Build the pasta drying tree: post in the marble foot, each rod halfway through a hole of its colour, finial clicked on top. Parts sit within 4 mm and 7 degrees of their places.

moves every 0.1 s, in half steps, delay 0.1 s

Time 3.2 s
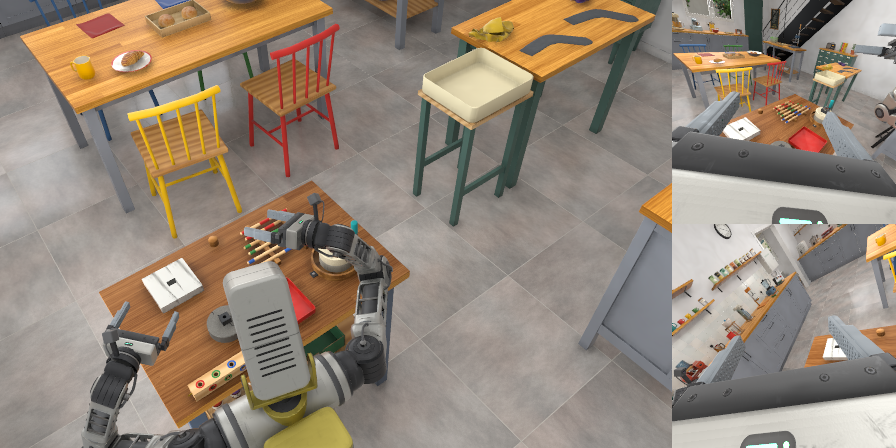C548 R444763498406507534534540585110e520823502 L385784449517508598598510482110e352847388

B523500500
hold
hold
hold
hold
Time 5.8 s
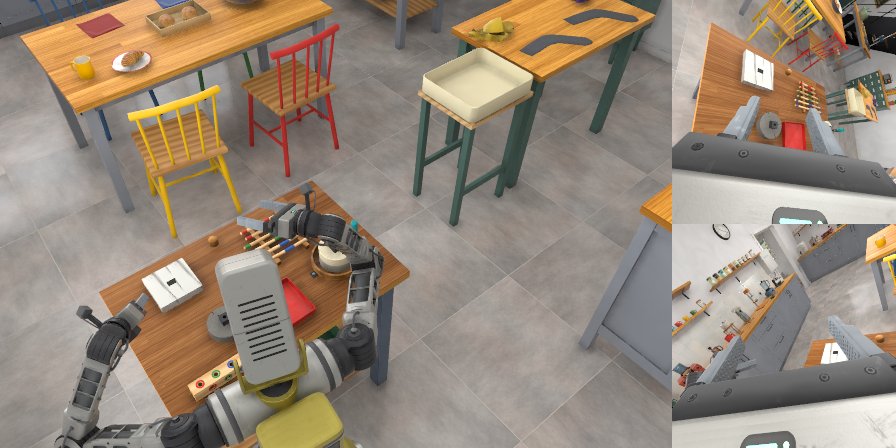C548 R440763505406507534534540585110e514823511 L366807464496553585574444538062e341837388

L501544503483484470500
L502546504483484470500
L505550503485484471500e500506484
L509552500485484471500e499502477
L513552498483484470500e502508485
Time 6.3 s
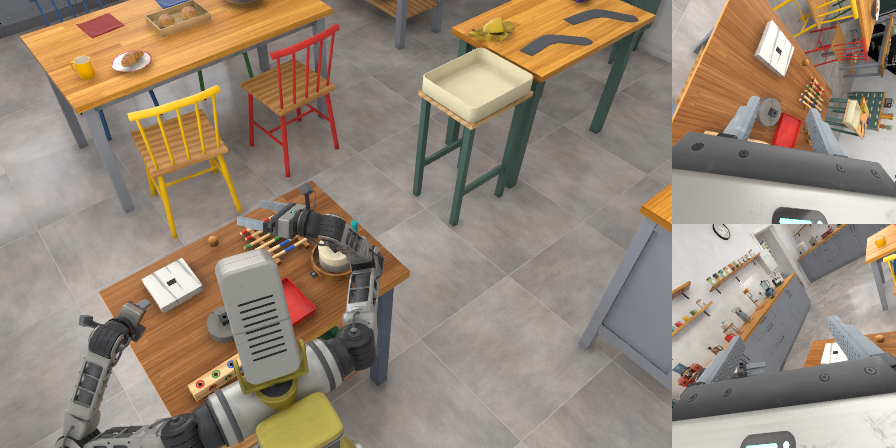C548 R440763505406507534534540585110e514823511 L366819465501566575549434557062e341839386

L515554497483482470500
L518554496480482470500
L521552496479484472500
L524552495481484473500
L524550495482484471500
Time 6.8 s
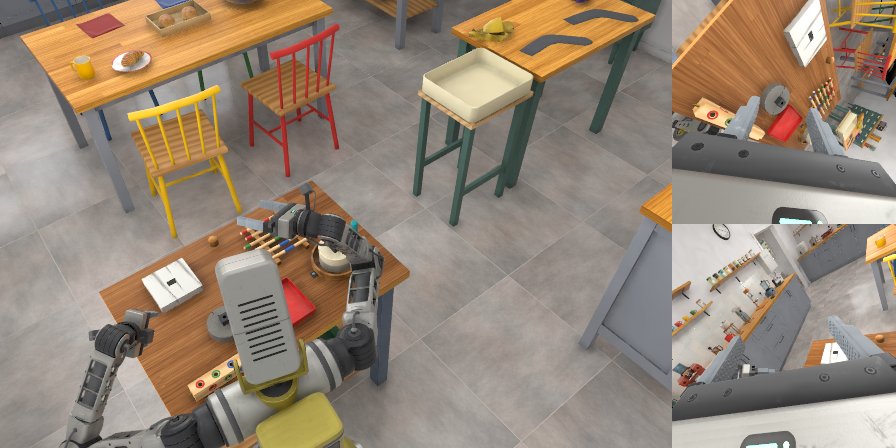C548 R440763505406507534534540585110e514823511 L370833465509577564520436574062e343842384

L526548494483484470500
L527548492483482470500
L530546492485482471500
L533544491485484471500
L535544490483484470500
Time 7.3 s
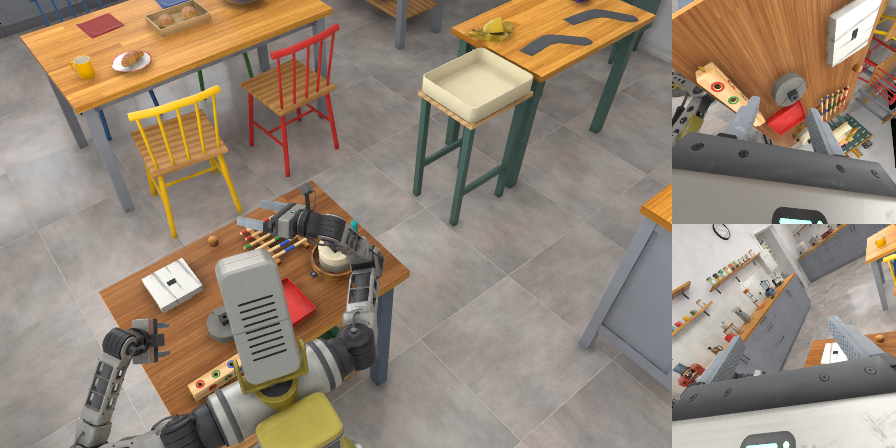C548 R440763505406507534534540585110e514823511 L377846463522582554491447584062e346849383

L536544488483482470500
L539542488485482471500
L540540486485484471500
L540538486483484470500e524534486
L540538486483482470500
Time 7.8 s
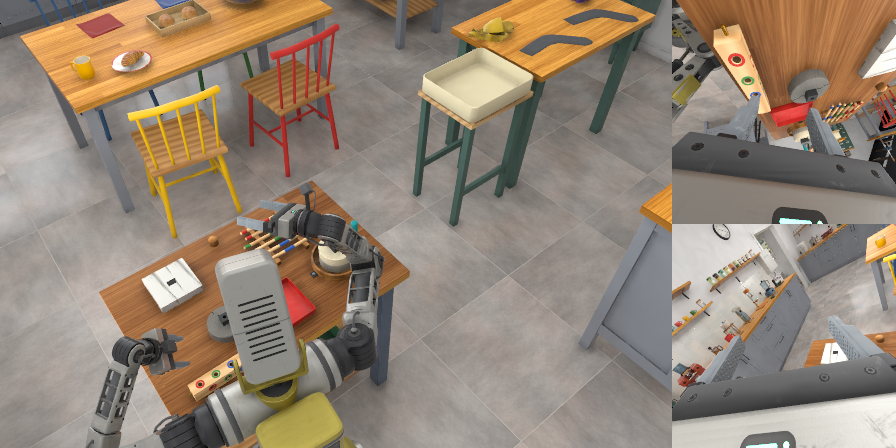C548 R440763505406507534534540585110e514823511 L387857460537581546465466587062e350856379

L542538487485482471500
L542536487487484470500
L539532488488484472500
L533528491489484475500e535534479
L525520493493488480500e532530484
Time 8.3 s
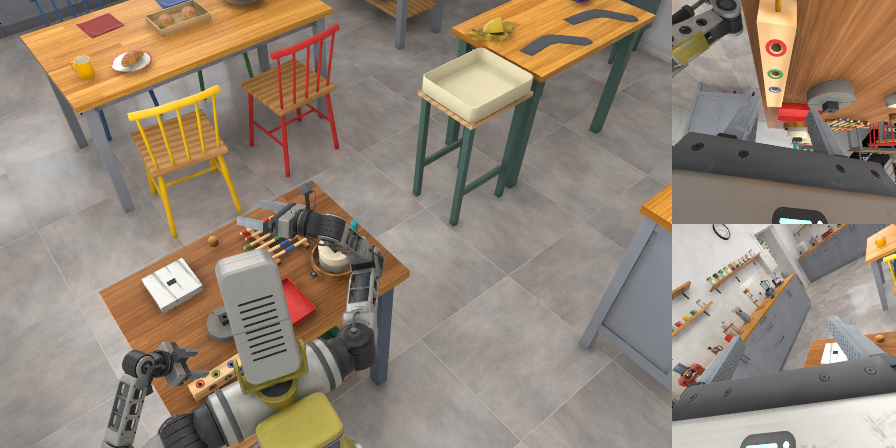C548 R440763505406507534534540585110e514823511 L398867456551575543445491583062e357865373

L516514495496492486500e521518487
hold
hold
L500500500
hold
L500504500
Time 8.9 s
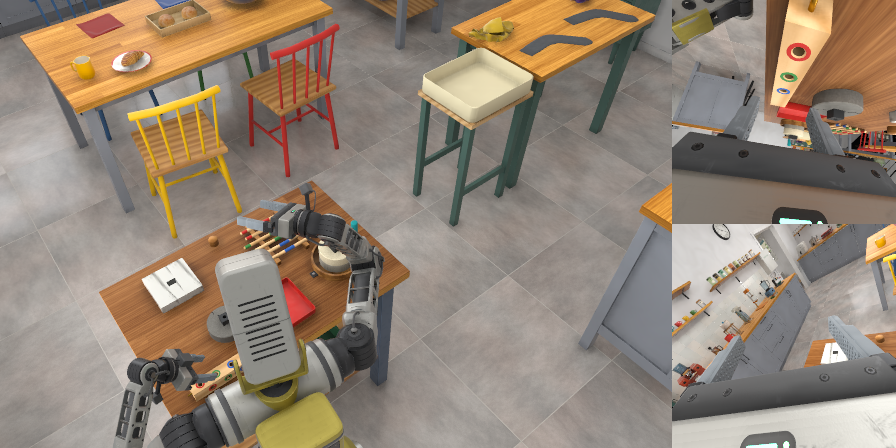C548 R440763505406507534534540585110e514823511 L402870455556570543439500579062e362869371

L504520505498500499500
L509536508
L513546510
L513550510
L508548509
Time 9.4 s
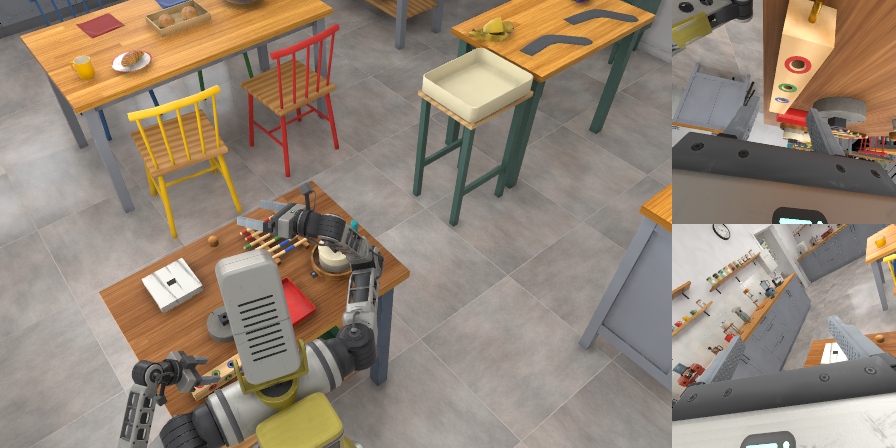C548 R440763505406507534534540585110e514823511 L404877457557570543439501579062e365871370

L508544507
L507538504
L503532502
L501518503
hold
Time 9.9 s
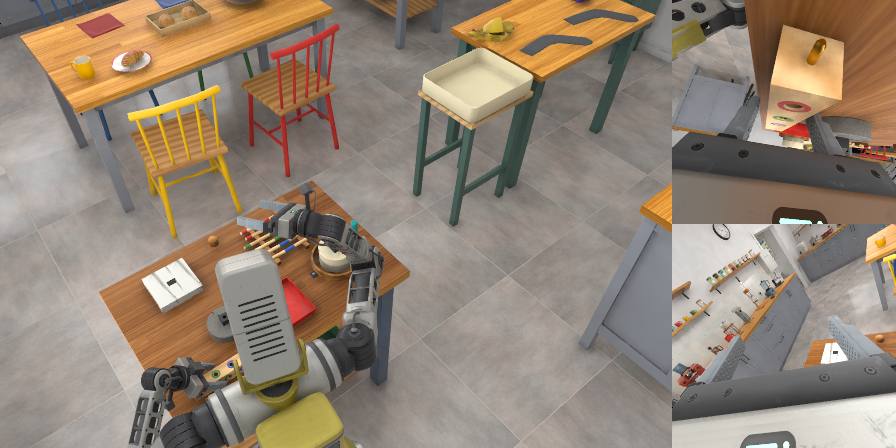C548 R440763505406507534534540585110e514823511 L406888458556570543439500579062e369874367

hold
L500500500500500500460
L500500500500500500460
L500500500500500500460
L500500500500500500490
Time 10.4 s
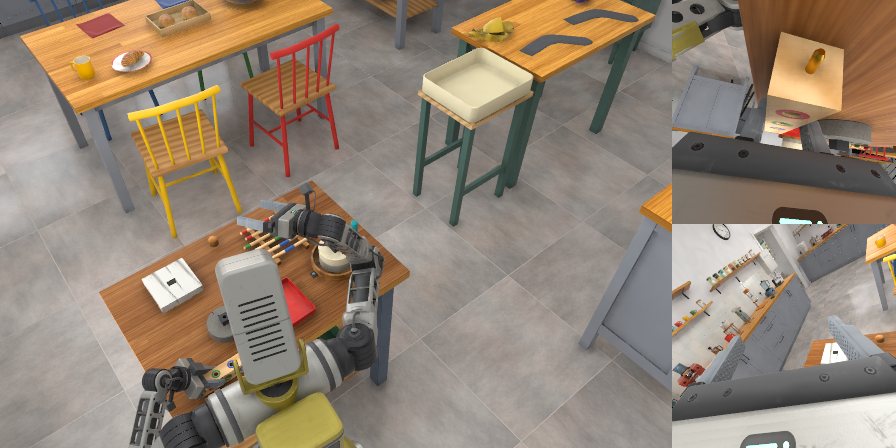C548 R440763505406507534534540585110e514823511 L406889459556571543439500579039e369874367

L500500500500500500490
L500500500500500500490
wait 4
L501480498
L498456499
L491430504502502505500
L481416510501508510500
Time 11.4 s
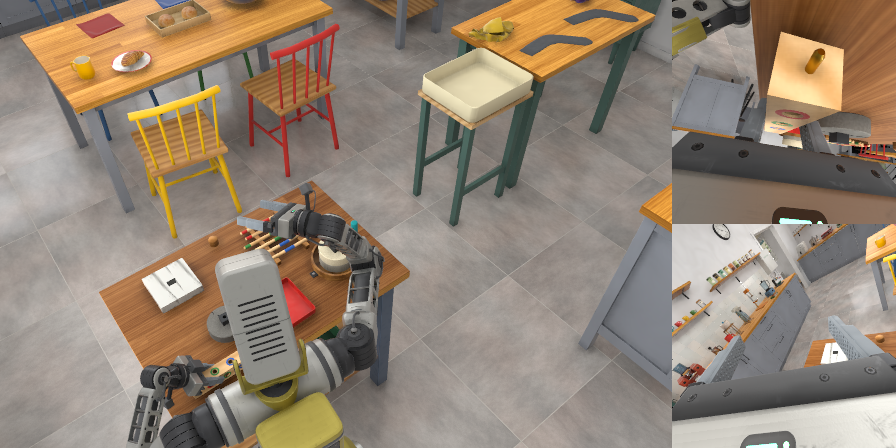C548 R440763505406507534534540585110e514823511 L405883458556571542439500579040e368873369

L460420518502514517500
L441434526501520523500
L434446531502522529500
L433452533504524530500e458444561
L433454533506524531500e453430547
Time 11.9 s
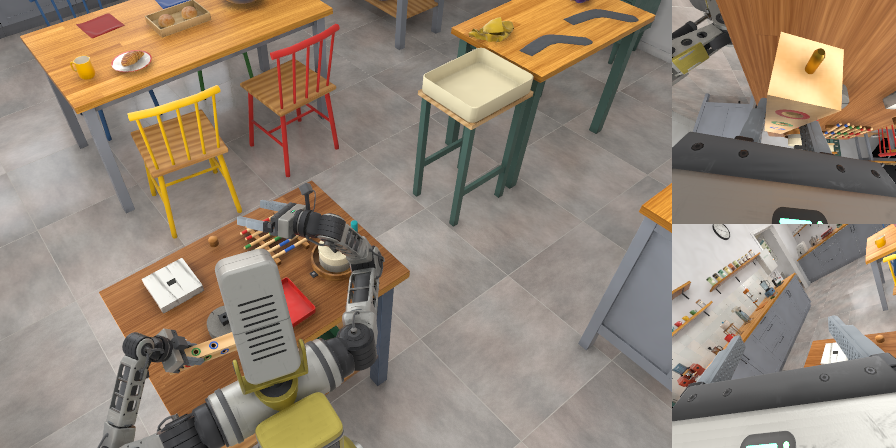C548 R440763505406507534534540585110e514823511 L394866464548580535452490587040e356863386

L434456536506522531500e453422538
L436458540506522531500e465426538
L438458541507522529500e473428535
L441460543507522529500e475426532
L446462543506522531500e485436535
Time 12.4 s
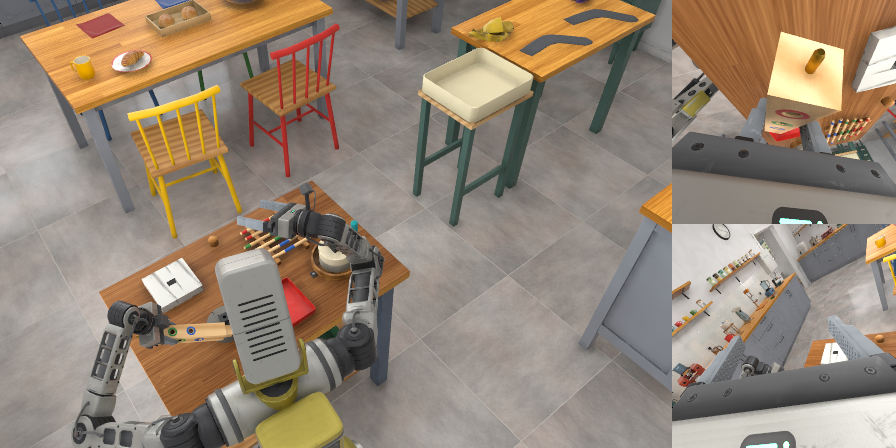C548 R440763505406507534534540585110e514823511 L377855473530590530477476594040e345844398

L451466546507522532500e494446538
L453468549507522532500e496446535
L457472551506522531500e502452538
L460472553506522531500e509462542
L466476556506522531500e514468545
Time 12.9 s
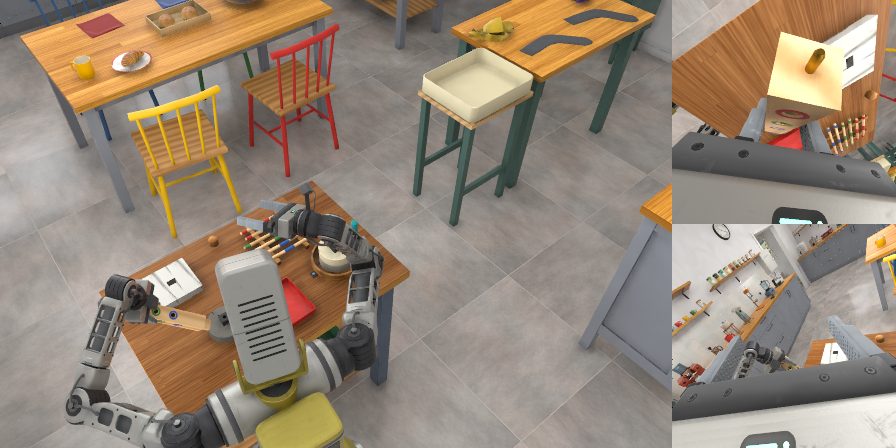C548 R440763505406507534534540585110e514823511 L362846487507595530508470595040e343829408

L469478558506522531500
L474482561506524531500
L479484562506524531500
L484488565506522531500
L488490567506522531500
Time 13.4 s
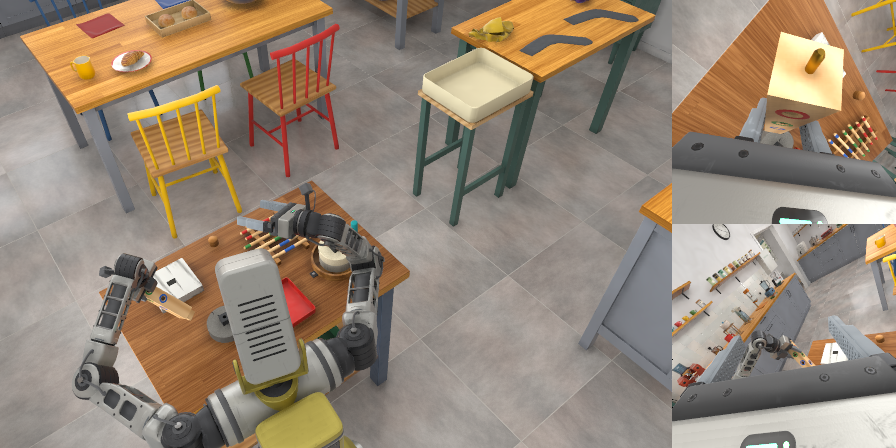C548 R440763505406507534534540585110e514823511 L355841503487593534537473589040e348821419

L490492570506524531500
L493494572506524531500
L500498573506522531500
L501498574506522531500
L503500575506524531500
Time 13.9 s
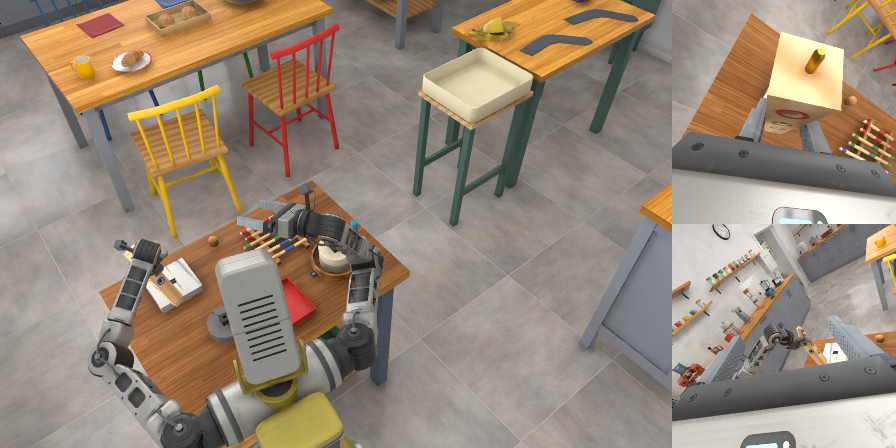C548 R440763505406507534534540585110e514823511 L353840522469585542561484578040e356816430

L506500575507524529500
L508502571508522527500
L508502562507520525500
L507502548506516517500
L506500531506510510500
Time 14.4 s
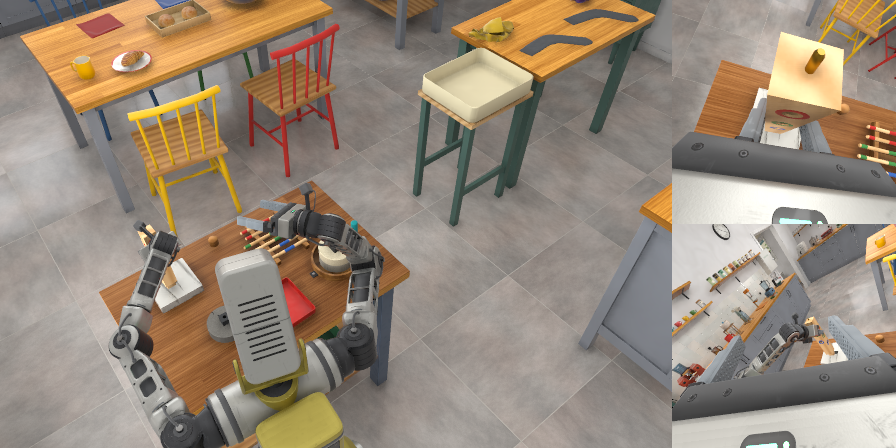C548 R440763505406507534534540585110e514823511 L353840540458573553577498564040e366814440

L504500514503506506500
hold
L502500501
hold
hold
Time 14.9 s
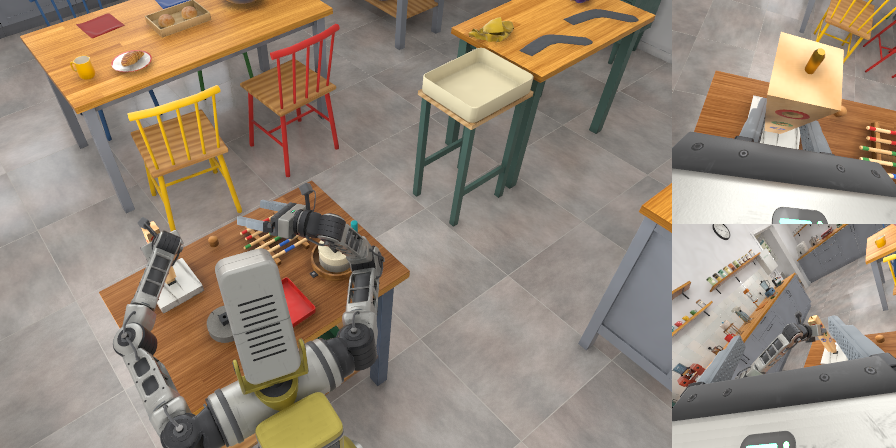C548 R440763505406507534534540585110e514823511 L354840543457571556580500561040e369814442

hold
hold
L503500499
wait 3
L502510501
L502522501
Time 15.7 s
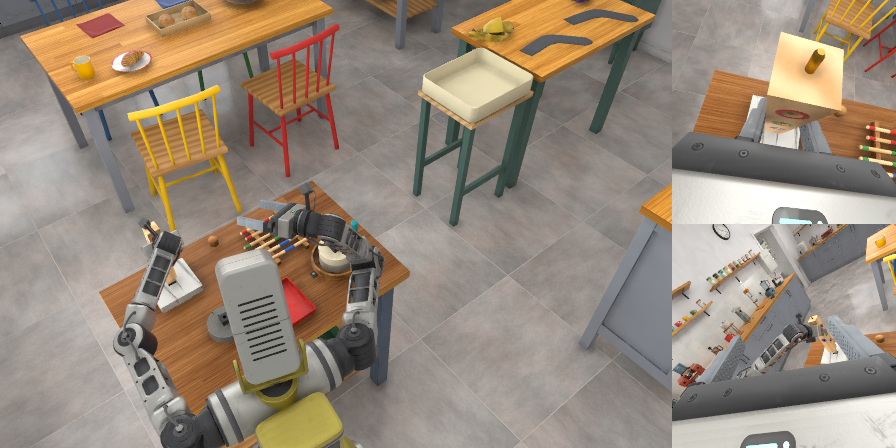C548 R440763505406507534534540585110e514823511 L354841543457571556580500561040e369814442

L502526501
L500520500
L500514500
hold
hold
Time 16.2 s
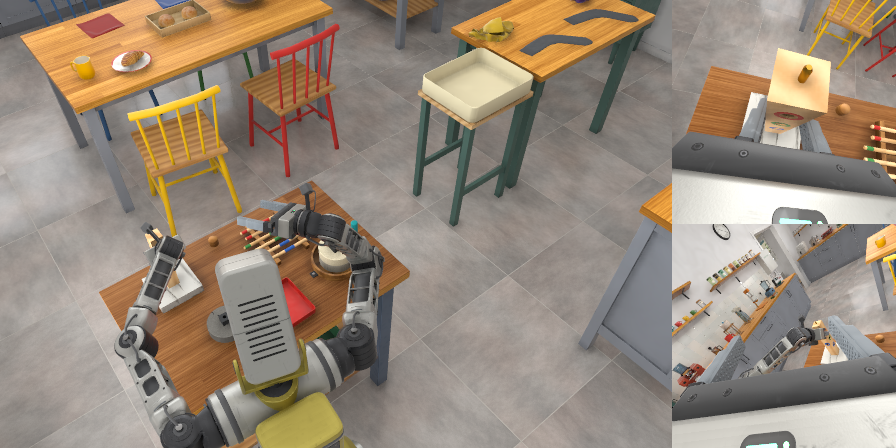C548 R440763505406507534534540585110e514823511 L354846543457571556580500561040e369817441

hold
L500516500
L500528500500498500522
L500530500
L497524501
L500500500
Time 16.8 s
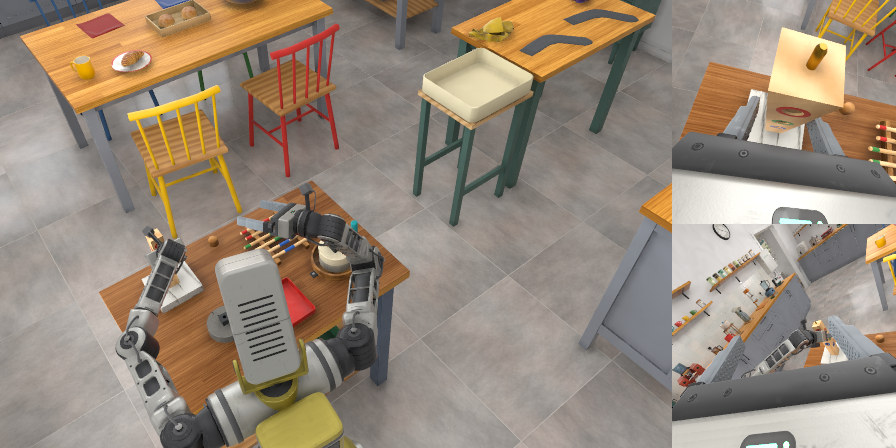C548 R440763505406507534534540585110e514823511 L354850543457571556579500561062e369819441

hold
hold
hold
hold
hold
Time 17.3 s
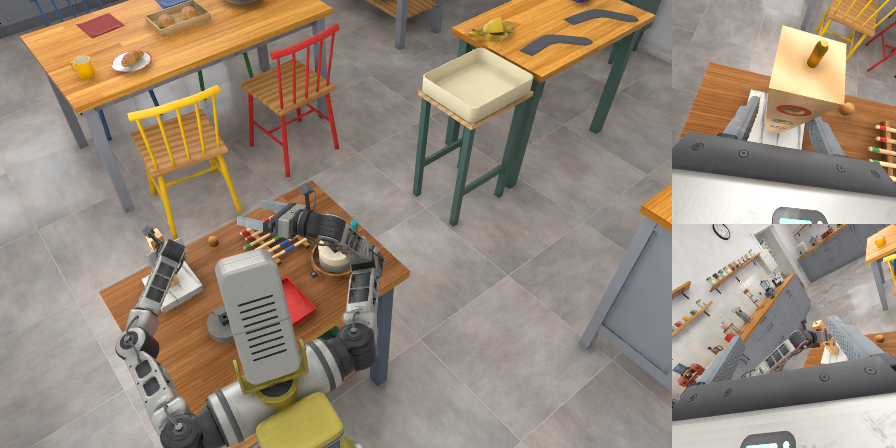C548 R440763505406507534534540585110e514823511 L354850543457571556579500561062e369819441

hold
hold
hold
hold
hold
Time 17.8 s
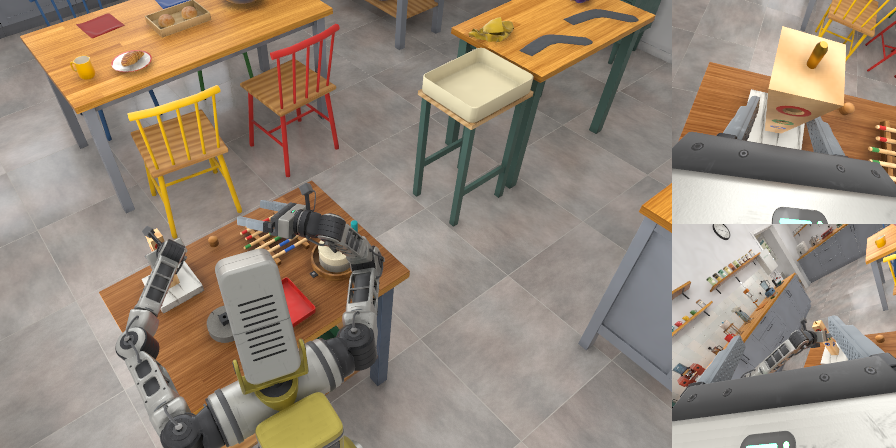C548 R440763505406507534534540585110e514823511 L354850543457571556579500561062e369819441

hold
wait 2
L501498498
R497504501501498494500 L510484487
R496510500502494485500 L519468474
R496518500502490476500 L528448458501502498500
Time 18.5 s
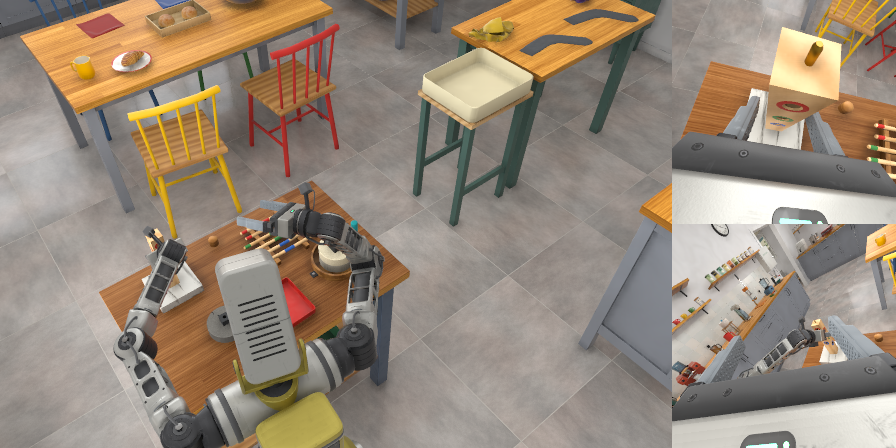C548 R440764505406510533534538586110e514823511 L356848542457571556579500561062e368819441

R495528502503488470500 L534436444499504497500
R493538501504488465500 L533430426498510499500
R495548502505488464500 L526434414497518498500
R495558502505488464500 L520438408495526497500
R496568502503490463500 L519442405495532497500
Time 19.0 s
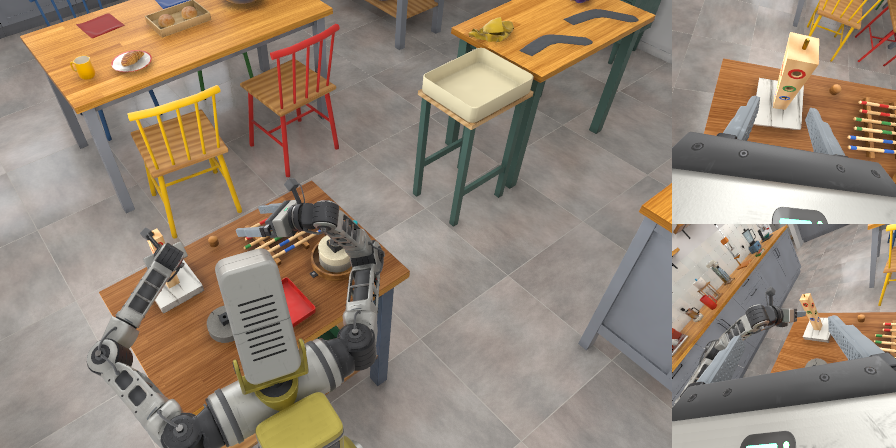C548 R438774505410536524534525591110e514818512 L363831523463572559585499553062e356814430

R499578502504492461500 L519450410495536497500
R501586503504492461500e524502498 L517456418494540499500
R501598503504492461500e525506496 L515466428494540499500
R503606502506494462500e526506494 L516474435492540498500
R502606501505496464500e528510495 L515482444492540498500
